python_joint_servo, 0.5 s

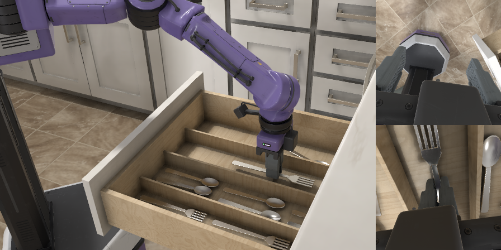R joints 89 7 -56 52 -132 74 150, 555 -534 29, 0 0 -100, -70 -71 0, 8. L joints 113 1 66 73 92 91 -143, 510 -62 233, 0 0 -100, 0 -100 0, 94. Torso joints 715. Camera 211 -1271 728, 17 80 -57, 96 -26 -8
right.servo_j([1.545, 0.120, -0.971, 0.907, -2.304, 1.289, 2.621])
right.gripper.move(0.008)
left.servo_j([1.967, 0.010, 1.158, 1.271, 1.613, 1.590, -2.498])
left.gripper.move(0.094)
torso.move(0.715)

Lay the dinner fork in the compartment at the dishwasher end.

right.servo_j([1.677, 0.087, -0.979, 1.006, -2.394, 1.346, 2.583])
right.gripper.move(0.000)
left.servo_j([1.971, 0.009, 1.160, 1.269, 1.614, 1.595, -2.501])
torso.move(0.712)
